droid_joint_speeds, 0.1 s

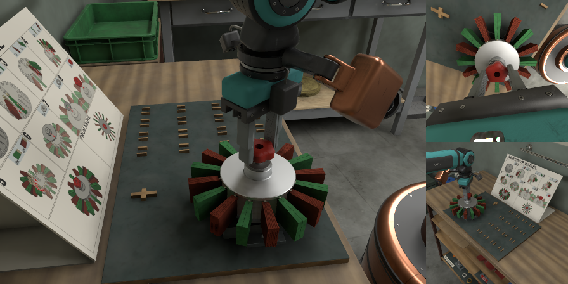R joints -19 8 93 0 79 -114, 697 221 137, 0 -1 -100, -73 -68 1, 44. Camera 755 647 441, 2 -82 -57, -100 -1 -1

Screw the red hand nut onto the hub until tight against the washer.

[0.00, 0.00, 0.00, 0.00, 0.00, 2.05, 0.69]
